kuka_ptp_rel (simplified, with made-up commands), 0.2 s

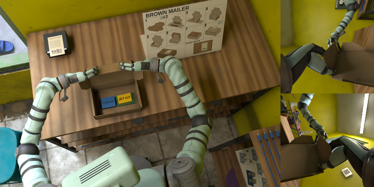R joints 41 39 -13 90 133 -65 -74, 560 -121 238, 53 65 -55, -24 73 64, 46, tips 12 10 105, 18 69 106, 3 68 105. L joints 45 31 -20 94 117 -54 -68, 558 32 239, 54 -64 -55, 23 73 -64, 43, tips 12 -12 105, 18 -67 106, 3 -67 105. Torso joints 262. Base. Camera 76 -74 1296, 31 -7 -95, -19 -98 2

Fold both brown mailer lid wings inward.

R: PTP_REL {A1 4.56, A2 7.28, A3 -6.85, A4 2.47, A5 -6.89, A6 5.79, A7 19.03}
R: GRIP(33.2)
R: SET_thumb({thumb_x 0.0, thumb_y -0.6, thumb_z 0.0})
R: SET_index({index_x 0.1, index_y 0.3, index_z 0.0})
L: PTP_REL {A1 5.73, A2 6.82, A3 -6.98, A4 1.82, A5 -8.24, A6 3.52, A7 23.10}
L: GRIP(44.6)
L: SET_thumb({thumb_x -0.4, thumb_y 8.2, thumb_z 0.6})
L: SET_index({index_x 0.3, index_y -6.2, index_z 0.6})
L: SET_middle({middle_x 0.0, middle_y -3.7, middle_z 0.5})
